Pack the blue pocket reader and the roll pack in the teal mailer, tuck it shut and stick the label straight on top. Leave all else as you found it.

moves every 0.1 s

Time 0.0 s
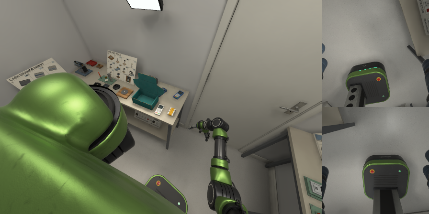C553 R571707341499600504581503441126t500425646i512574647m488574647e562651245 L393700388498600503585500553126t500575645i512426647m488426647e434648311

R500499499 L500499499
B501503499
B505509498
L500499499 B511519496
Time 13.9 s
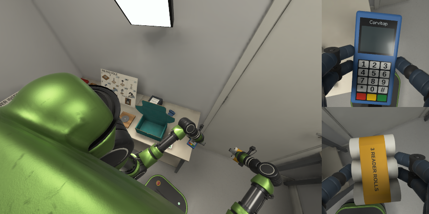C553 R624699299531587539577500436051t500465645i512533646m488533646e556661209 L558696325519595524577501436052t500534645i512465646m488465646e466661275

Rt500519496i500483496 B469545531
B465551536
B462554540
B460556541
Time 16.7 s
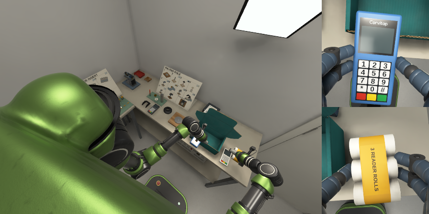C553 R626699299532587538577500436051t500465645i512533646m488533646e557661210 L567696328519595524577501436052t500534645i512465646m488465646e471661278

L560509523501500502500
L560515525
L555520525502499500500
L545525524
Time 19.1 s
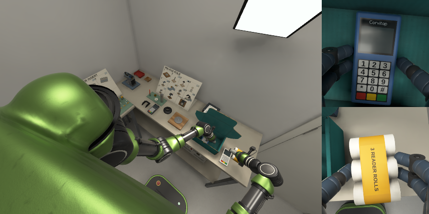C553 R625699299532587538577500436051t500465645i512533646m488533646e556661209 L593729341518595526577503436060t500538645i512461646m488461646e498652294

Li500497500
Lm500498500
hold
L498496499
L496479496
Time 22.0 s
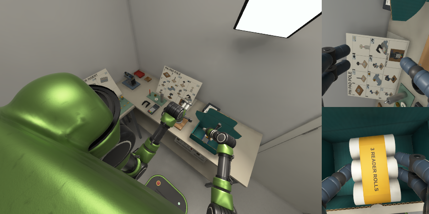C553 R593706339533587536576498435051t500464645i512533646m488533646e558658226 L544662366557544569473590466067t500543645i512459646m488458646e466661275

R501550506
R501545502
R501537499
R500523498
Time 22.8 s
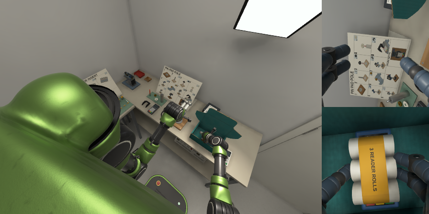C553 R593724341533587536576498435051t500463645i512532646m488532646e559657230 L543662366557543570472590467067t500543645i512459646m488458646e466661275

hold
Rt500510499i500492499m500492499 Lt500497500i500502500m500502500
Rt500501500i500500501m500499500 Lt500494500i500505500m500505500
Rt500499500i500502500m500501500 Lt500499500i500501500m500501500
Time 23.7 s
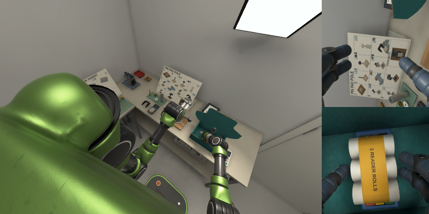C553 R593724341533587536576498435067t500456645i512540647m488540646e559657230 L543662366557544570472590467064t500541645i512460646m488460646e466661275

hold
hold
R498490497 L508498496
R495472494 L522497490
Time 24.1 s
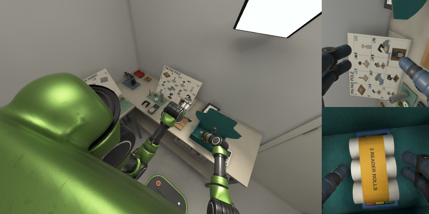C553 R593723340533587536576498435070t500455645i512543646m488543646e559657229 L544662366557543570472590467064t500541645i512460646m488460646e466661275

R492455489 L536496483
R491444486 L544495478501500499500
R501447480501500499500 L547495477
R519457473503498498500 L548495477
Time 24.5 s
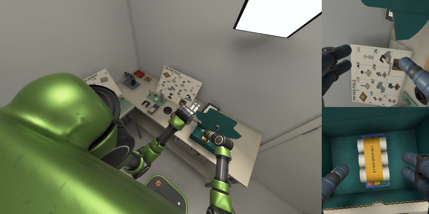C553 R591706336533587537576499435070t500455645i512543646m488543646e557659224 L558660360557543570473591467064t500541645i512460646m488460646e470661278

R537471466504497497500 L548497477
R548484461505496497500 L549498477
R552494459505497497500 L549499478
R552502459505499498500 L549500480
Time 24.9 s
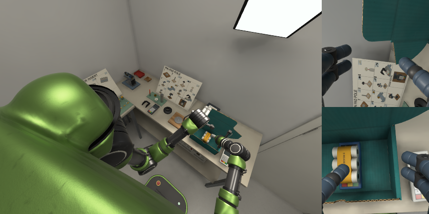C553 R606701324534584543578500438070t500455645i512543646m488543646e557660216 L574660353557542570473591467064t500541645i512460646m488460646e479660282

R548511461504501498500 L549502484499501501500
R541520467502502498500 L549504489
R528527476 L546512500498501501500
R516529486 L541523515496500502500
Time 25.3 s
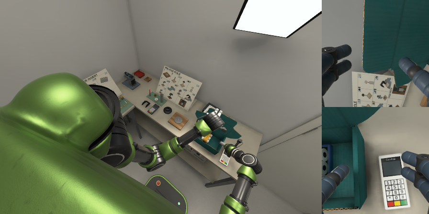C553 R619707314536582545578500437070t500455645i512543646m488543646e557661213 L590662351557544570472590466064t500541645i512460646m488460646e489657285

R506524494500501499500 L533530524496500503500
L524532526497500502500
L514528520503500498500
L505519510509500492500
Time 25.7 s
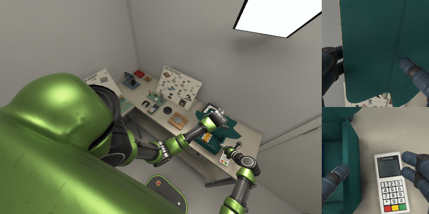C553 R620712313536582545577501437070t500455645i512543646m488543646e557661212 L598672358556545569471589465064t500541645i512460646m488460646e497654289

L499512501516500486500
L494506494521501482500
L492505491525501480500
L490506490527500479500
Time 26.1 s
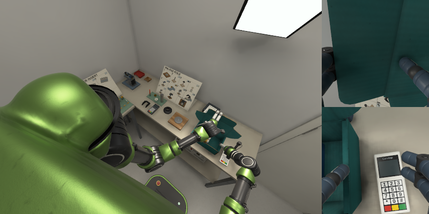C553 R620712314536582545577501436070t500455645i512543646m488543646e557661212 L597674358562518576489598486066t500542645i512459646m488458646e488658284

L490509490527500478500t500500501
L491513491528500477500m500502500
Rt500501500 L492517492526501478500
L493521492523501481500i500502500
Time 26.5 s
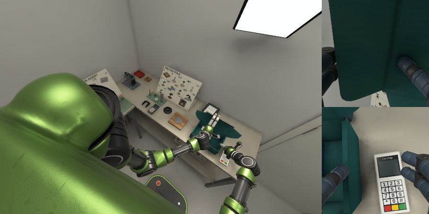C552 R620712314536582545577501436071t500455645i512543646m488543646e557661213 L595677355561480577512598516064t500539645i512458647m488458647e479660280

L494524492519502484500m500503500
L494528491513502489500t500503500i500503500
L493532491506502495500t500502500
L492533491497501503500i500505500m500505500
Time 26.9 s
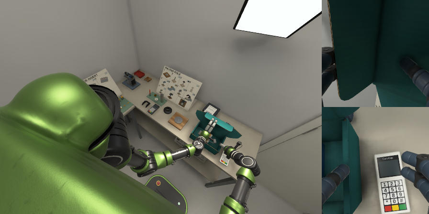C553 R620712314536582545577501436070t500456645i512543646m488543646e557661212 L593685352559463572523593528068t500542646i512457646m488457646e480660279

L491532491489500509500
Rt500501501 L493530493484499513500i500505500m500506500
L495529496482499515500i500506500
L498524499484500514500m500506500
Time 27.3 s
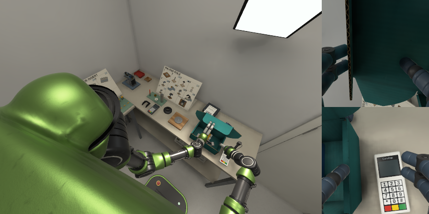C553 R620712314536582545577501436070t500455646i512543646m488543646e557661213 L592695351562483577510599513067t500542646i512458647m488458647e478660278

L499515500486500512500
L496497496488500510500i500506500m500506500
R500500499 L491479490488500510500
R500488499t500501500 L487462484487500510500
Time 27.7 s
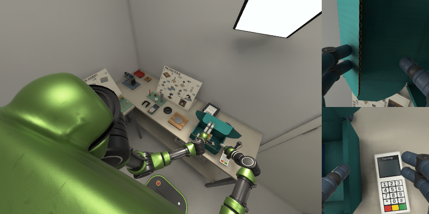C553 R620711314536582545577501436070t500456646i512543646m488543646e557661212 L590694349563502578499600499063t500542646i512462647m488462647e476661278

R501475499500498500500 L484452480486501511500
R505465498502494500500 L479449474484501512500i500502500m500502500
R507463497504490500500t500500499 L472452470482500513500i500499500m500500499
R509469496505487501500 L461455480479498506500i500497500m500497500
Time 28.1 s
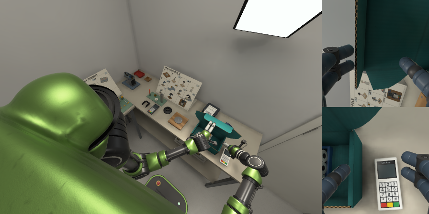C553 R622702313533581549581502442069t500456645i512543646m488543646e558660212 L583680341562524575485597481062t500542646i512463647m488464646e470661275

R509475496505485502500t500499500 L452458495475496499500i500496500m500496500
R509481496504484504500 L451465510472494492500
R509485497504484504500 L455473518470493490500
R509489498503484504500 L464484524469492490500
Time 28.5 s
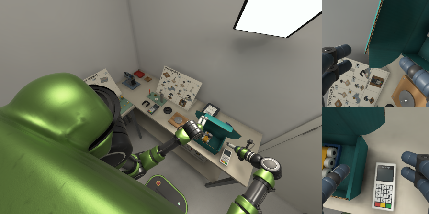C553 R625695312521579558590508457070t500455646i512543646m488543646e563660216 L569670343560543568493587451065t500542646i512460647m488460647e466661274

R511491499503484504500 L472494527468493491500
R513492501503483504500 L481503532467493492500
R516493503503483504500 L487509536467494493500
R520491506504484503500 L492513542467495493500
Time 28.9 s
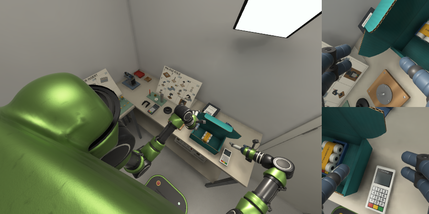C553 R629693313506577563596513475070t500455646i512543646m488543646e572657221 L562671353560560553505563423065t500542646i512460647m488460647e471661279

R524490510504484502500 L495516546467496493500
R527488514504486501500 L498519550467496493500
R527487518503487500500 L500520552467495493500
R527486520503490499500 L502521553467495493500
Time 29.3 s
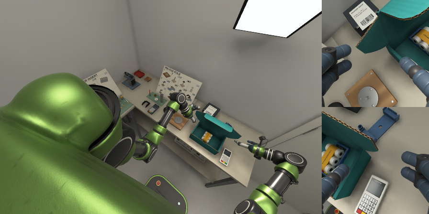C553 R637690318494574567598515491070t500455646i512543646m488543646e585651228 L562678368563571531513530405065t500542646i512460647m488460647e479658295

R525486520503492498500 L504521552467494493500
R517490514502495498500 L507522549467494493500
L509521543469494494500
R502497502 L507514529478495496500
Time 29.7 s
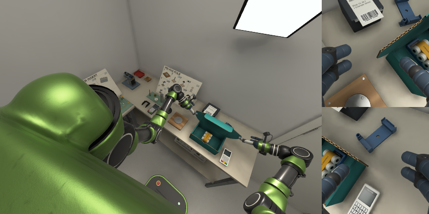C553 R642687322492573568599514497070t500455646i512543646m488543646e593644233 L565686383567573508520493402065t500542646i512460647m488460647e485648315

L503507514488497498500
hold
hold
R499499498
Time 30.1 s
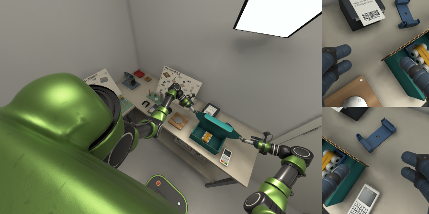C553 R642687322492573568599513497070t500455646i512543646m488543646e594644234 L565687386568573505521486403065t500542646i512460647m488460647e487645322

hold
hold
R490503508t500504500i500496500m500495500 L510503492t500496500i500504500m500504500
R481506516500499500500t500505500i500495500 L519506484500501500500t500497500i500502500m500503500
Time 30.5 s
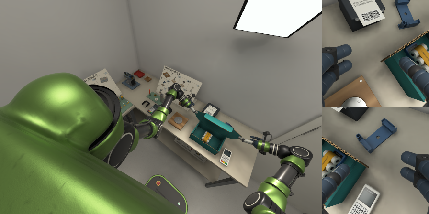C553 R641687323492573568599514497067t500457646i512541646m488541646e593644234 L567687385568573505521487403062t500540646i512461647m488461647e487645321

R473509523t500505500i500495500m500495500 L527509477t500490498i500507499m500507499
R471510525t500501500i500499500m500500501 L530509475499501501500t500498500i500502500m500502500
R470510525499499501500t500506499i500496500m500496500 L531509476t500491498i500508499m500508499
R471509524t500503500i500498500m500498500 L530509477t500502500i500499500m500499500
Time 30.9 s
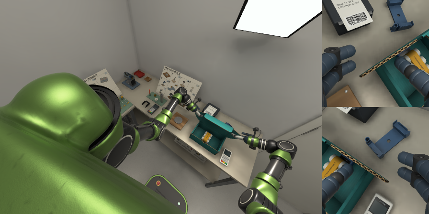C553 R632691331491574567599514499058t500462645i512537646m488537647e590645237 L577691377567574504521486403049t500533645i512467646m488467646e490645318

R479506517t500507499i500494499m500494499 L521506483500501500500
Rt500499500i500499500m500499500 L511503490t500504501
Rt500499500
hold
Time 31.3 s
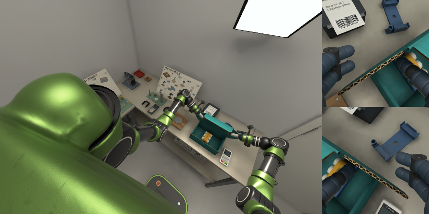C553 R628692335490574567599514499055t500464645i512535646m488535646e588645238 L581692374567574503520486403055t500537645i512464646m488465646e492645317

Rm500501500
R499499499
hold
hold
L498499499
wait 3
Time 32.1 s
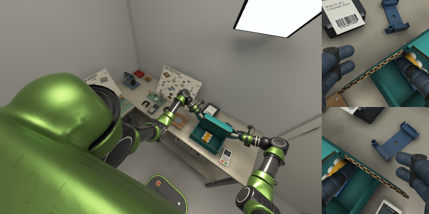C553 R628692335490574567599514499055t500463645i512535646m488536646e588645238 L581692374567574503520486403056t500537645i512464646m488464646e492645317

hold
R499500498502510500500t500505500i500495500m500495500 L498500499500490498500t500495500i500505500m500505500
R499501497505519501500 L497500499500480496500
R497501494506527501500t500505500i500495500m500495500 L495501496500473494500t500495500
R495499492506529501500t500505500i500495500m500495500 L493499494500471494500t500495500i500505500m500504500
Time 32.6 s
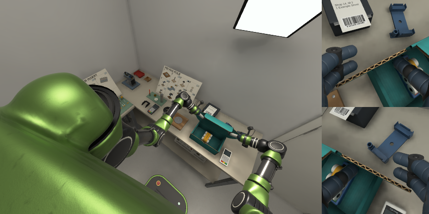C553 R628692334500572570597515484046t500468645i512531647m488531646e582650233 L580692374568572514535485407047t500532645i512468646m488468646e488650310

R493499491505529501500t500505500i500495500m500495500 L493500491500471494500t500495500i500505500m500504500
R492500492505529501500t500505500i500495500m500501500 L494500490500470495500t500495500m500499500
R490501493505531500500t500505500i500495500 L495501489500469495500t500495500i500504500
R489502494505533500500t500505500i500495500 L496501488501467495500t500495500i500504500
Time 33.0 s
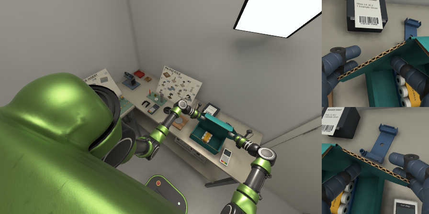C553 R627692333523568570587518454039t500473645i512525646m488531647e570657224 L579692373564568536562482424041t500528646i512473646m488468646e481657296

R486501495505534500500t500505500i500495500 L497501486501466495500t500495500i500504500
R484500496505533499500t500505500i500495500 L499499484502467496500t500495500i500504500m500500501
R482499497504528498500t500505500i500495500 L500499482503472496500t500495500i500504500
R481498498503521497500t500505500i500495500m500499500 L502498480503479497500t500495500i500504500
